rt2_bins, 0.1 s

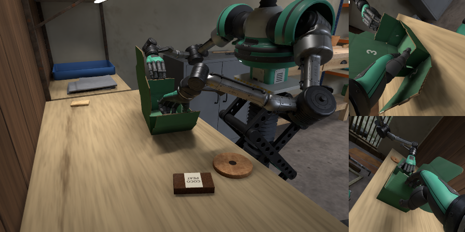R 451 -139 970, 3 41 -91, 8 91 41, 50, tips 15 14 125, 21 79 125, 4 79 126, -13 80 122, -28 81 109. L 497 147 895, 30 -3 -95, 5 100 -1, 0, tips 64 -96 80, 23 -72 101, 5 -75 107, -12 -70 101, -31 -62 87. Base. Camera 740 833 1241, -31 -86 -40, -94 34 -1

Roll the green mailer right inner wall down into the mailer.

0 128 135 122 125 129 128 122 128 128 128 128 128 128 128 128 128 128 128 128 128 128 128 128 128 128 128 128 128 255 128 128 128 128 128 128 128 128 128 128 128 128 128 128 128 128 128 128
